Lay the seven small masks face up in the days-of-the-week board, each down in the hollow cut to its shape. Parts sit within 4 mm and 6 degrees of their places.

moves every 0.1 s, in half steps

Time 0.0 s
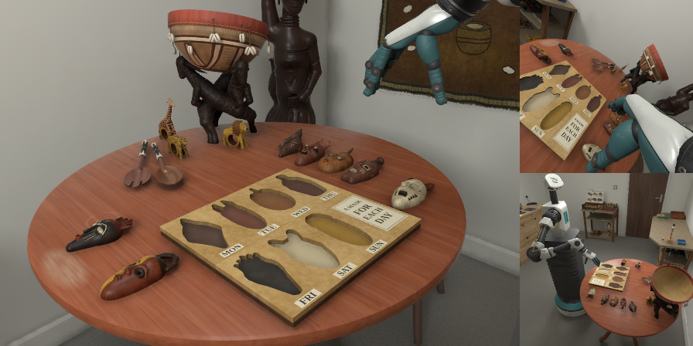C525 R557549423500600500420500560096t515488623i521606624m504606625r487607622l472604602e655512391

R497498497
Rm500498500
Ri498500500m500481499r500489501l500498501
Ri496500500m500456485r500458494l502476507
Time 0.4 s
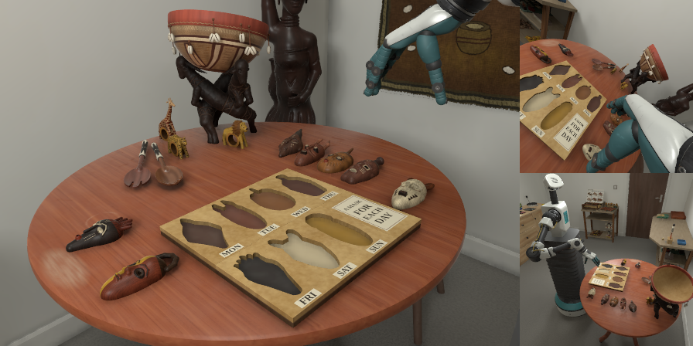C525 R557549423500600500420500560096t515488623i520606624m504595625r487600622l472603603e655511391

R496498500i495500500m502444462r502436467l506446496
Rm502457456r503448447l507438468
Ri498500500m502481468r502475456l504461454
Rr501496478l502488462
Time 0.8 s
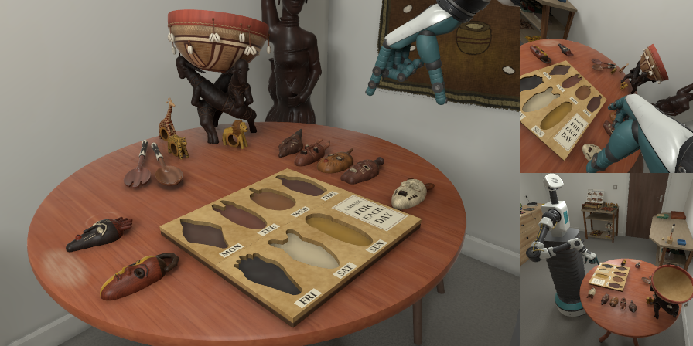C525 R557549423500600500420500560071t515488623i516604624m506544580r490540572l478538570e655511391

Rm500499494
Rt500501500i499499500m500500495r500501495l501500494
R498506501t500511501i499489501
R503516507t500512501
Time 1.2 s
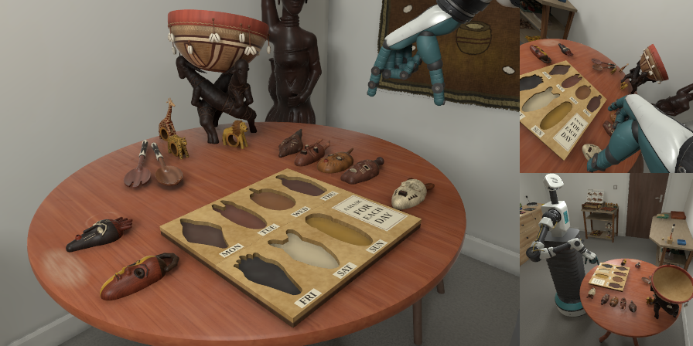C525 R557550424500600500420500560062t515494624i515598625m506544575r490540567l479539560e655511391

R511536521500502500500t500515501i500485501
R522558536t500504501i500497501
R532580547501504502500t500514501i501485501m500500498r500500498l500500499
R538596557503506501500t500505500i500496500m501500500r500500499l500501500
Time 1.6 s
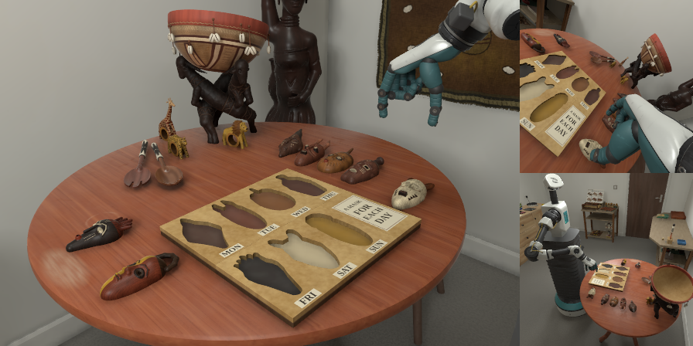C525 R563563432499600500421499561043t515507625i515585626m506544573r490540566l479539559e658510389

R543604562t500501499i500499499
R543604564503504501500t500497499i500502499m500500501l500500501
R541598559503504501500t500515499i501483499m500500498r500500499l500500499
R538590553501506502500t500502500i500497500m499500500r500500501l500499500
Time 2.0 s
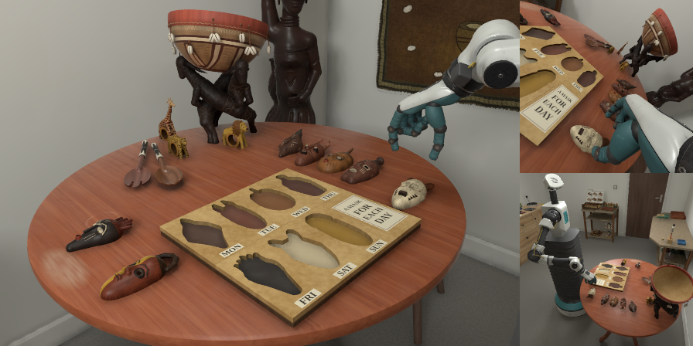C525 R572584444499600501423498564032t515513624i516577625m506544573r490540565l478539559e655522381

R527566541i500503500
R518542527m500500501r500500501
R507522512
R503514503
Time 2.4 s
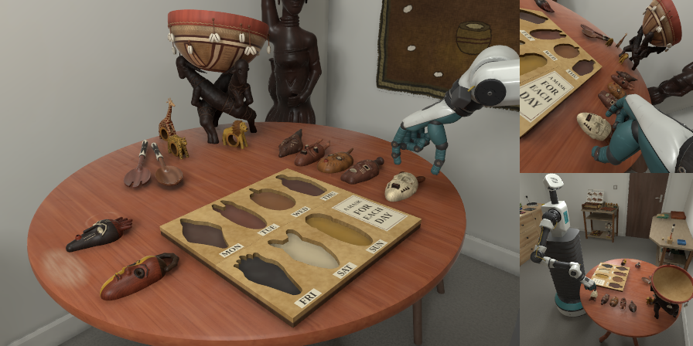C525 R575593449498600501424498565041t515508624i515585625m506544574r490540566l478539560e651527379

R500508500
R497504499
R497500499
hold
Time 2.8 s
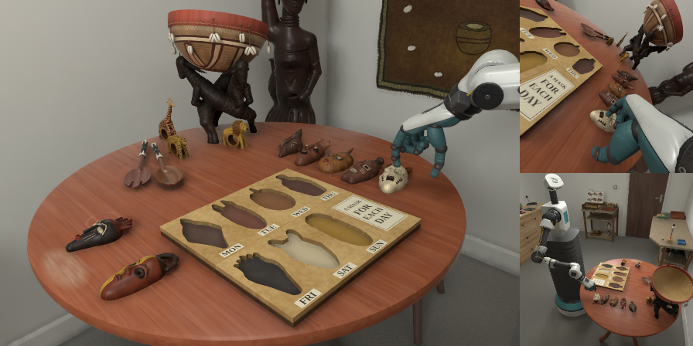C525 R575594449498600501424498565041t515508624i515585625m506544574r490540566l478539560e650528378

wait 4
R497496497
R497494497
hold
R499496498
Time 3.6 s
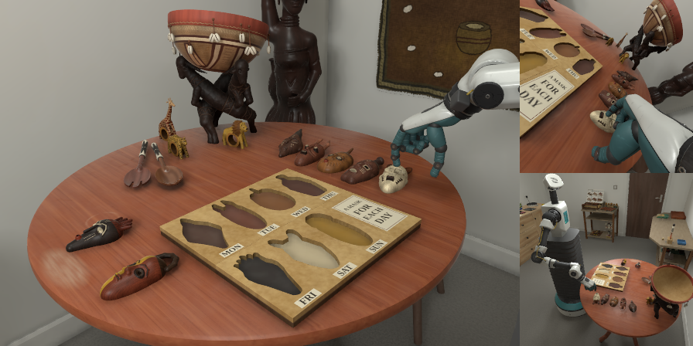C525 R575594449498600501424498565041t515508624i515585625m506544574r490540566l478539560e650528378

hold
hold
R499498507t500508500i500493500
R500498515502498499500t500513500i500488500
R501496532502494499500i500488500
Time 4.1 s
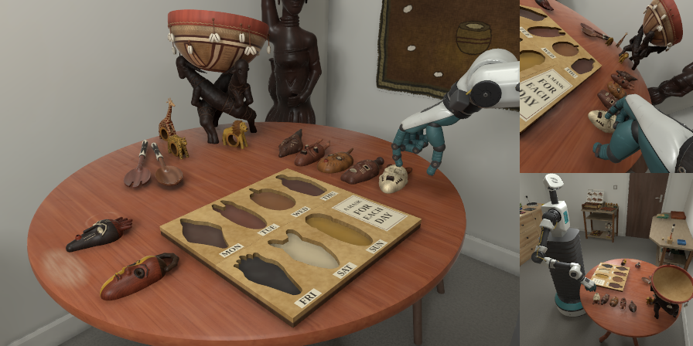C525 R575594451498600501423498564028t515517625i515577626m506544574r490540566l478539560e649528379

R504496549500490500500t500510500i500488500
R507496565500488500500t500508500i500495500
R508498573500486500500t500502500i500495500
R506496578502486499500t500503500
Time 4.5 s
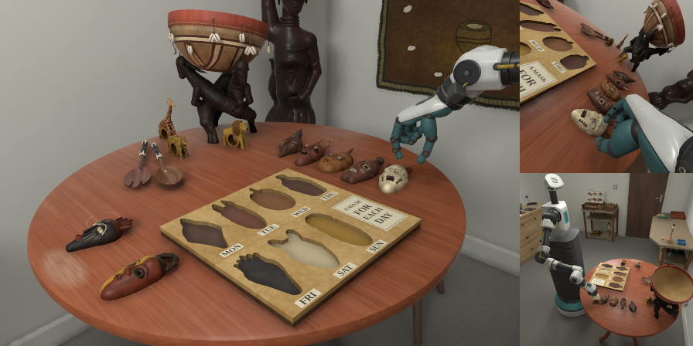C525 R577594465498600501418498557017t515524625i515569626m506544574r490540566l478539560e643526386

R506496578502486499500t501507498i501490498m500500499r500500499l501501499
R506498569502486499500t500501500i500498500m500500501r500500499l501500500
R505502557500488500500t499500500i499501500m500500501r500500499
R504512540500492500500t499498501i499504501m500500501r500500501
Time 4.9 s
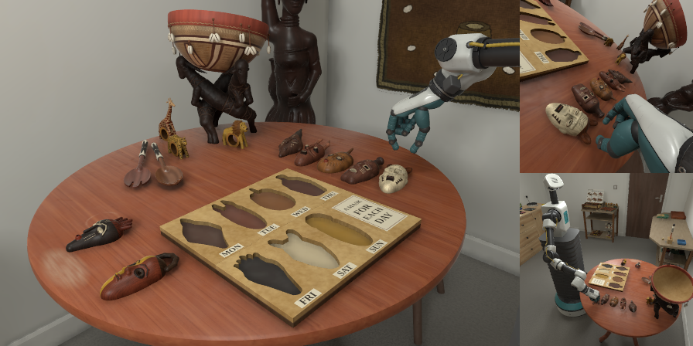C525 R578595479498600501413498550013t515527624i515566625m506544575r490540566l479539559e629525395

R501526523502494499500
R501542508
R500550500
R501542497
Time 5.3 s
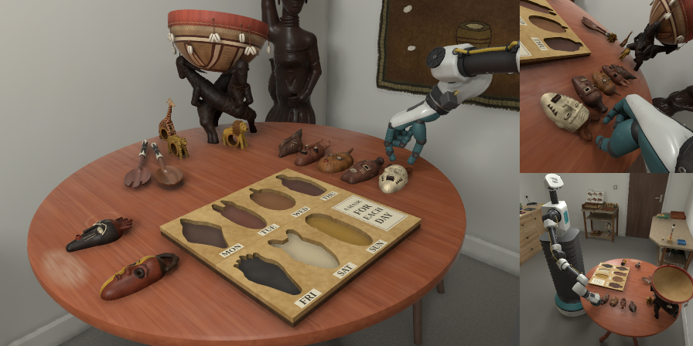C525 R578604481498600501412498548014t515527625i515567626m506544575r490540566l479539560e617524399

R498524496
R498508490
R495500485
R493496479
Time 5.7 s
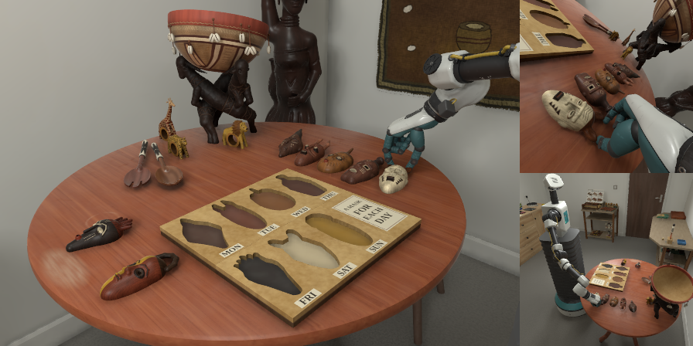C525 R578607480498600502412498548013t514527625i515567626m506544575r490540566l479539560e614525399

R488496473t501499500
R486496469
R486496469
R489496474
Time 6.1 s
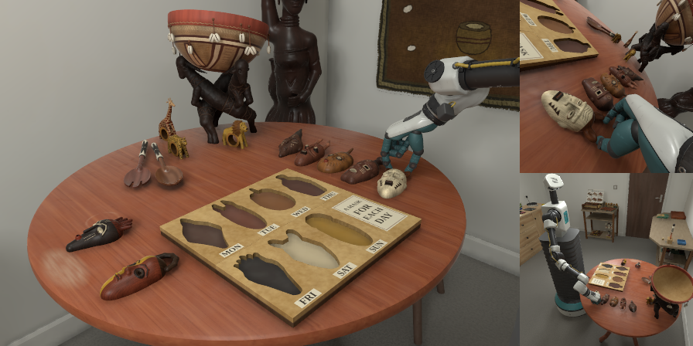C525 R575607475498600502412498548014t515526624i515567626m506544575r490540566l479539560e620529394

R490494482
R496488491
R499480498
R503470501
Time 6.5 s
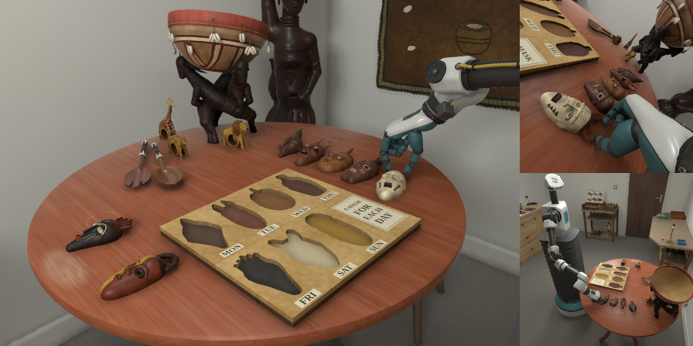C525 R574605474498600502412498548014t515526624i515567626m506544575r490540566l479539560e623530392

R500462500
R495454489
R488448477
R478460455
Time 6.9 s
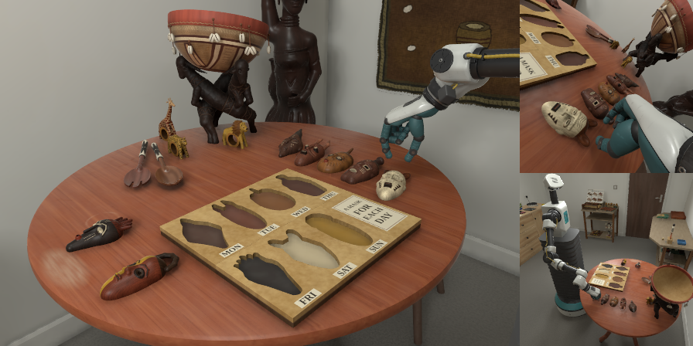C525 R573597472498600502412498548014t515526624i515567626m506544575r490540566l479539560e629528392

R470478441
R472494447
R479498463
R489500479
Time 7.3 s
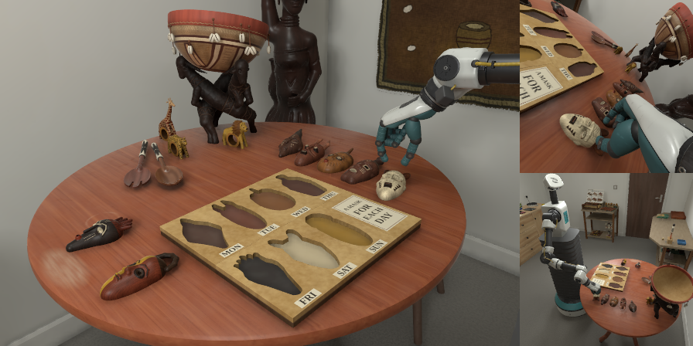C525 R568595462498600502412498548014t515526624i515567626m506544575r490540566l479539560e635530387

R494500492
R499500498
hold
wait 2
Rt500489500i500511500
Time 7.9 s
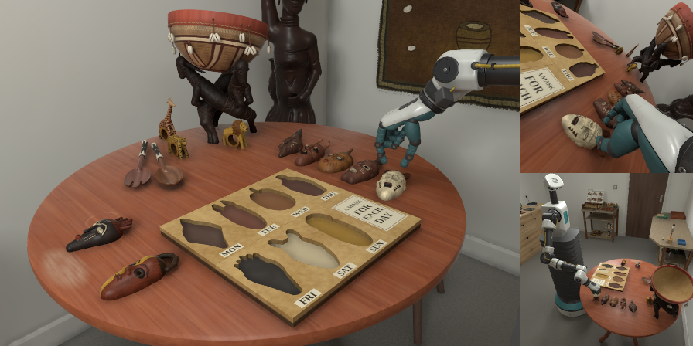C525 R568596462498600502412498548014t515526624i515567626m506544575r490540566l479539560e635531386

Rt500482500i500519500
hold
hold
hold
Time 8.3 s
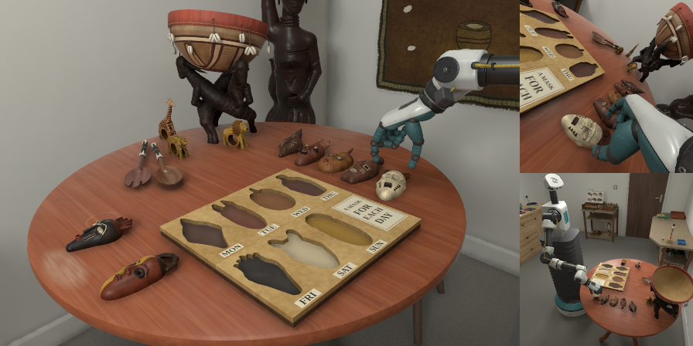C525 R568596462498600502412498548040t515509625i515585626m506544575r490540566l479539560e635531386

hold
Rt500499500
hold
R501500497
R500508496
R501522493498500501500
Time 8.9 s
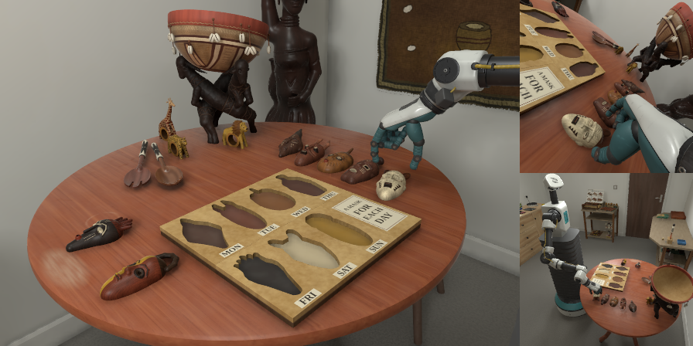C525 R568597462498600502412498548042t515507624i515586626m506544575r490540566l479539560e634531386

R499538494498498501500
R500546496
R500542496
R501530497
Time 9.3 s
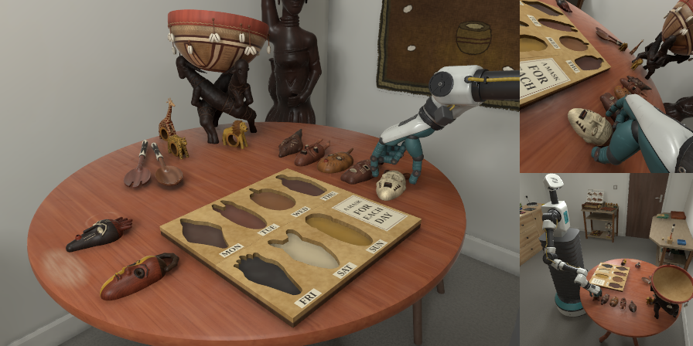C525 R568605461498600500412498547042t515507624i515586626m506544575r490540566l479539560e630534384

R499516498
hold
hold
R501502497t500501500
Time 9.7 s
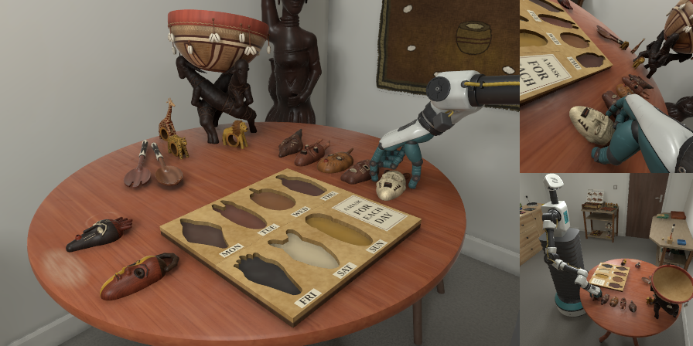C525 R568607461498600501412498547043t515507624i515586626m506544575r490540566l479539560e628535384

hold
Rt500502500
Rt500506500i500495500
Rt500512500i500489500
Ri500489500
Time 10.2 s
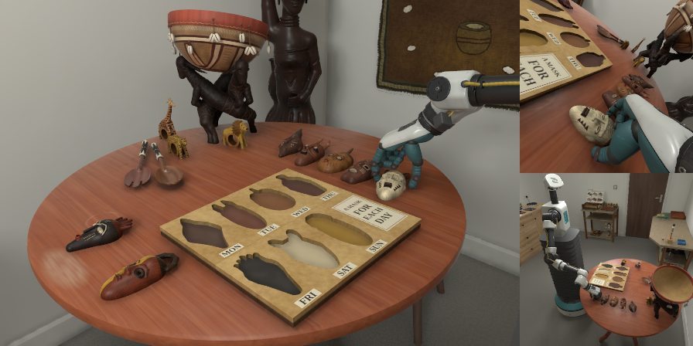C525 R569607461498600501412498547037t515510624i515579626m506544575r490540566l479539560e628535385

Rt500512500i500488500
Rt500510500i500498500
Rt500505500i501493499m500500499r500500499
Rt501513498i502487497m500500497r500500497l500500498
Rt501519497i502481495
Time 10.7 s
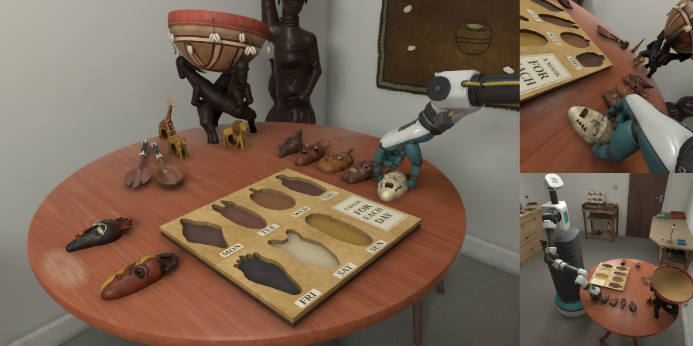C525 R569607461498600501412498547033t515512625i515576626m506544574r490540566l479539560e628534385

Ri502482496m500500497r500500497l501500497
Rt501521497i502482496m500500497r500500497l501501497
R498500496m500500497r500500497
R498488496m500500497r500500497l500500498
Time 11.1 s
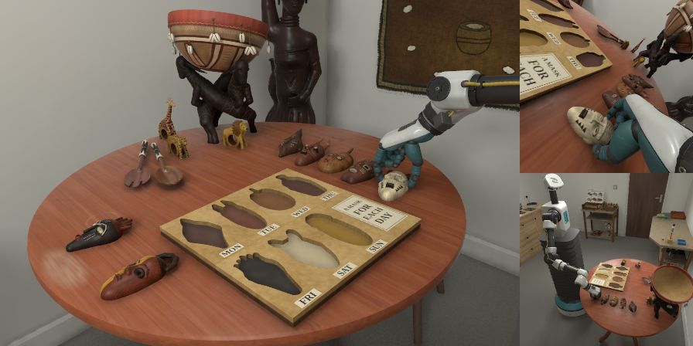C525 R569607461498600501412498547032t515512624i516573625m506544570r490540562l479539555e628535385

R496470495m500500497r500500497l500500498
R489442490500496500500
R481422478500488500500t502521497m500500497r500501497l500501498
R463428455500474500500
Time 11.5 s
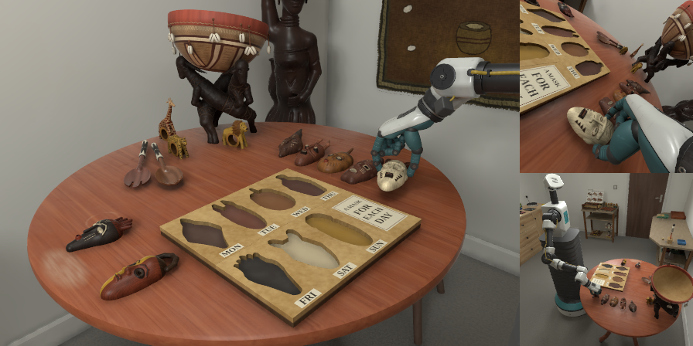C525 R567598459498600501410498544031t515512624i516574625m506544566r490540559l479540553e634532385

R442450432500462500500m500500497l500501498
R422474412500452500500
R411490401500444500500m500501498r499501499l500501499
R404496396498440501500
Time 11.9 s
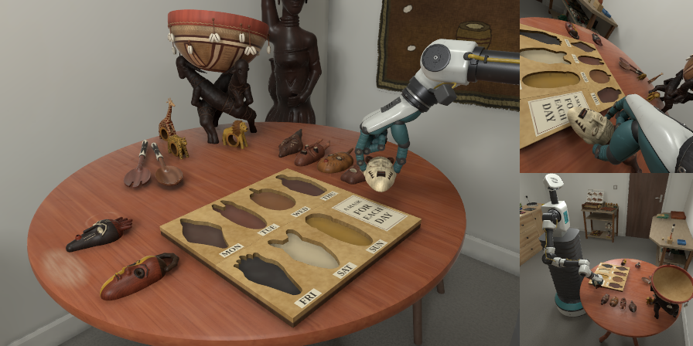C525 R553592443498600501401498514031t515512624i516574625m507544563r490541557l478541551e630536382

R404496396498440501500
R403496394500440500500r500501499
R407498397500440500500
R406496395500440500500
